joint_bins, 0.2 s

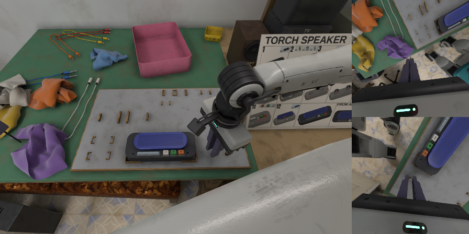R joints 79 58 -94 136 -104 85 -14, 302 -203 51, 0 0 -100, 100 6 0, 14. L joints 96 52 -78 106 -82 105 17, 435 246 228, 0 0 -100, -63 -78 0, 2. Torso joints 374. Base. Head -21 54. Camera 138 -26 513, 55 -21 -81, -35 -94 0

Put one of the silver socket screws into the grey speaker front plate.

124 127 125 126 122 125 128 28 128 128 128 128 128 128 128 0 128 128 128 128 128 128
